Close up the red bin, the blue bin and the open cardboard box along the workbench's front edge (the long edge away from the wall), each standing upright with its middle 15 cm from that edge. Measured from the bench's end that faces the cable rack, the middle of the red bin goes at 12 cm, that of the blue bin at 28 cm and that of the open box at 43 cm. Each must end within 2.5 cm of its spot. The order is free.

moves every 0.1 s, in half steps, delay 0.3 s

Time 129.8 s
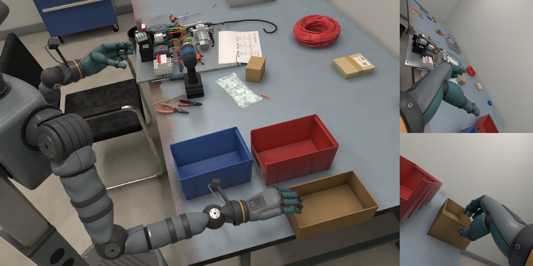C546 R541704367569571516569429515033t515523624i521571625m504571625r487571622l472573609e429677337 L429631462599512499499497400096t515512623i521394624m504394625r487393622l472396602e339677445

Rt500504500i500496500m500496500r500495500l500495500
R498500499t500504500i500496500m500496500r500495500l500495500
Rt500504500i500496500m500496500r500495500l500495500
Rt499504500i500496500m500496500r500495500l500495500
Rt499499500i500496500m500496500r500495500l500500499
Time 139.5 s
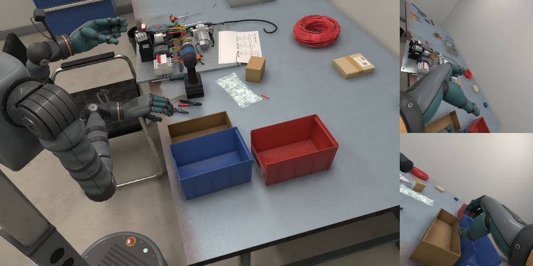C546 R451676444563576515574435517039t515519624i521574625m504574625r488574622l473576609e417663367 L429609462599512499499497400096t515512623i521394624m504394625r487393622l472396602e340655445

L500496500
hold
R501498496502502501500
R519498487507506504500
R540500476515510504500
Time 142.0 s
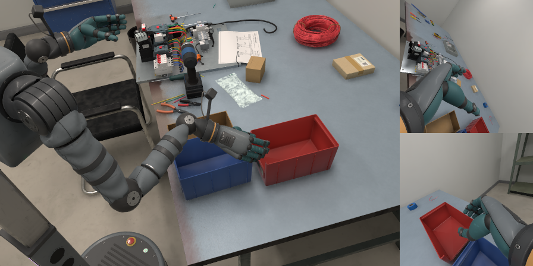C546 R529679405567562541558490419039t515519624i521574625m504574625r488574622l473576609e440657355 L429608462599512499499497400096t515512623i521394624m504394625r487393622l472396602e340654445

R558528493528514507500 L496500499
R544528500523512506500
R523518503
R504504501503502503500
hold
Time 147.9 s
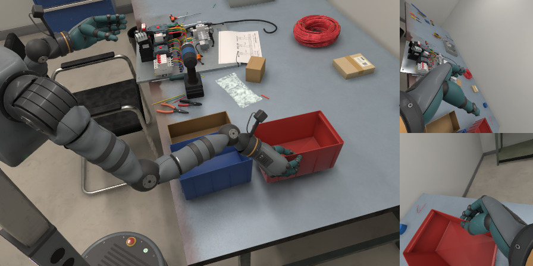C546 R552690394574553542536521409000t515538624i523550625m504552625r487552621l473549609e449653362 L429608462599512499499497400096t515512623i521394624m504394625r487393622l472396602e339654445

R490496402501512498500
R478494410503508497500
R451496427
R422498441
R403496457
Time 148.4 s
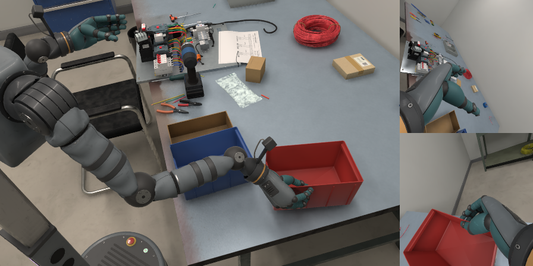C546 R552691366579552531523521405000t516538624i523551625m504552625r488552622l474549609e445653349 L429608462599512499499497400096t515512623i521394624m504394625r487393622l472396602e339654445

R396496472503498497500
R396498482504494498500
R396498488504492498500e411486454
R395496492503486497500e421464438
R394496496503480497500e433444424
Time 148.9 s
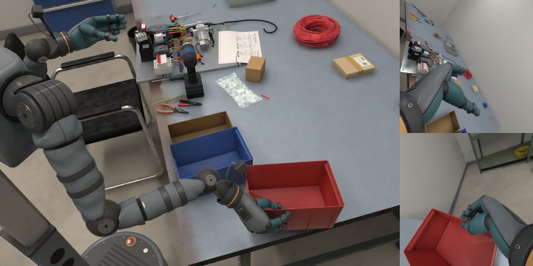C546 R529691353580552532524521405000t516538624i523551625m504552625r488552622l474549609e421655334 L429608462599512499499497400096t515512623i521394624m504394625r487393622l472396602e339654445

R398500499504480498500e448432424
R405506502504480498500e464432437
R431516503503484500500e480452461
R458524501503492500500e494478482
R479528501e501498498
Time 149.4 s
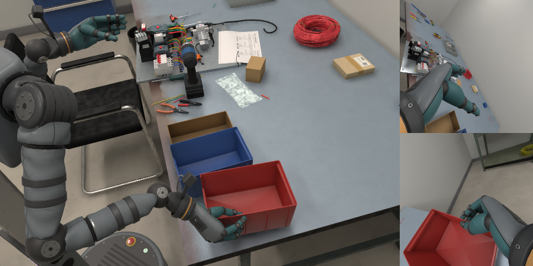C546 R501691352575551543537522410000t516538624i523551625m504552625r488552622l474549609e404640316 L429608462599512499499497400096t515512623i521394624m504394625r487393622l472396602e340654445

R490526500t505528487i496485493m500495498r500496498l501498499
R496514499
R496504499
Ri494484492
hold
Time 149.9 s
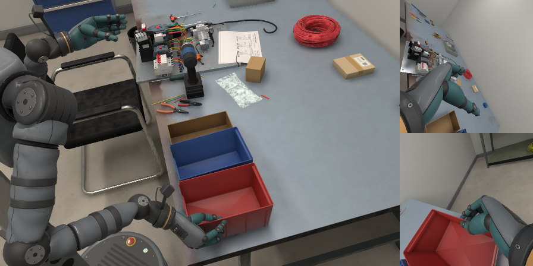C546 R493697352572550547542522412000t516538624i525550625m504552625r488552621l474549609e403638315 L430608462599512499499497400096t515512623i521394624m504394625r487393622l472396602e340654445

hold
Rt506528487i498488494
hold
R498500499
Ri500489495
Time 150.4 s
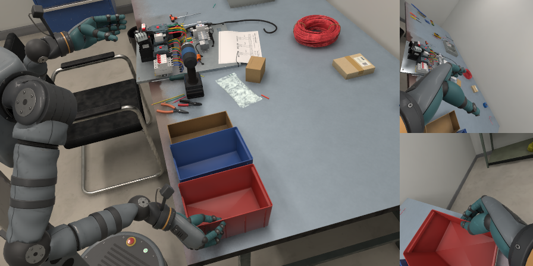C546 R493698352572550547542522412000t515538624i521550625m504552625r487552621l473549609e403638315 L429608462599512499499497400096t515512623i521394624m504394625r487393622l472396602e340654445

hold
R497498500
Ri498487495l500498499
R497502500500498500500t503516494i499493497m501497499r501498499l500499500
R497504500t500501500i500499500m500499500r500499500l501500500
R497506497t500499500i501501500m500501500r500501500l500501500
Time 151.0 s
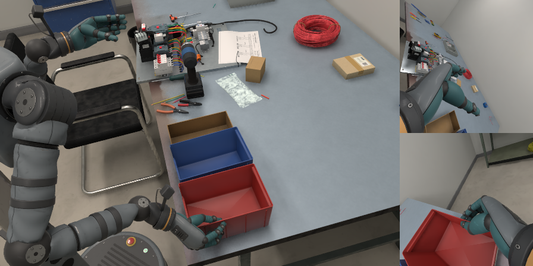C546 R493698352572550548542522412000t515538624i521551625m503552625r487552621l473549609e403639315 L429608462599512499499497400096t515512623i521394624m504394625r487393622l472396602e340654445

R497506497t500499500i501502500m500502500r500502500l500502500
R495490496t499500499i501503500m500503500r500503500l500503500
R492460494500502500500t500499499i500503500m500503500r500503500l500503500
R485432496494504498500t500494499i500509500m500509500r500510500l499512501
R473412504484508495500t500487499i500513500m500511499r500510500l499515501
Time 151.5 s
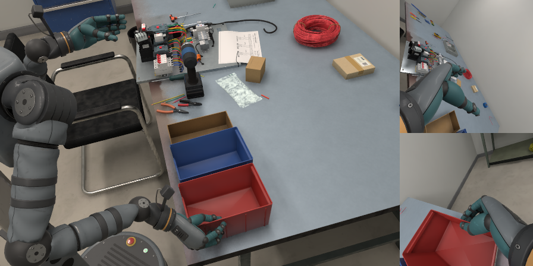C546 R493698353572550548543522413003t516534625i521552625m504554625r488553621l473550609e403638315 L429608462599512499499497400096t515512623i521394624m504394625r487393622l472396602e340654445

R463410511476512488500t500484500i500517500m500515500r500513500l499518501e477492499
R453420513471512484500t500483500i500518500m500516500r500514500l500519500e489496501
R453436510474512484500t500484501i500519501m500518501r500517501l498521500e501496498
R459452506480508486500t500483500i500519500m500519500r500521500l500519498e508496496
R470472502488504490500t500484500i499518500m500518500r500517501l501516496e507496495
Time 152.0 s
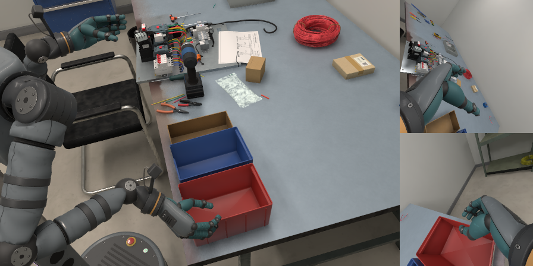C546 R487679353578552536537508408034t515520624i522569625m504569625r487567621l472569610e399633312 L429608462599512499499497400096t515512623i521394624m504394625r487393622l472396602e340654445

R484488500495502493500m500513500r500515499l501510496e504500498
hold
Ri500502500
hold
hold
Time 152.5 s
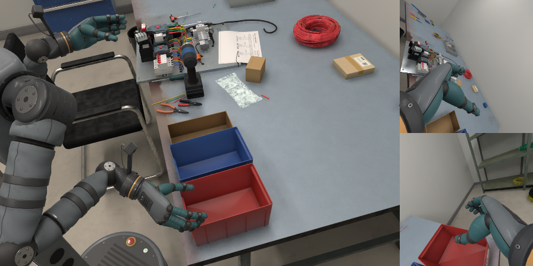C546 R479670354584549525532492406081t515498624i521595626m504594625r487593622l473595607e400633311 L429608462599512499499497400096t515512623i521394624m504394625r487393622l472396602e340654445

hold
hold
hold
R497498500
hold
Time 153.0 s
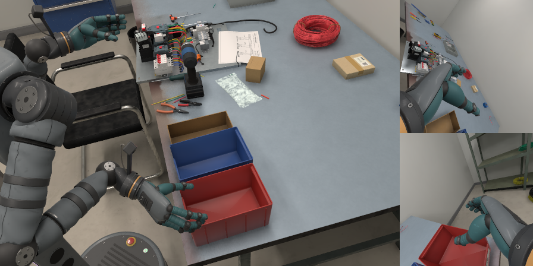C546 R479670354584548525532492406085t515496624i521597625m504597626r487597621l472597606e400633311 L429608462599512499499497400096t515512623i521394624m504394625r487393622l472396602e340654445

hold
hold
hold
hold
hold
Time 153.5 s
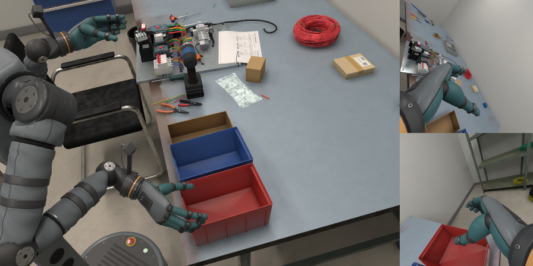C546 R479670354584549525532492406085t515496624i521597625m504597626r487597621l472597606e400633311 L429608462599512499499497400096t515512623i521394624m504394625r487393622l472396602e340654445

done
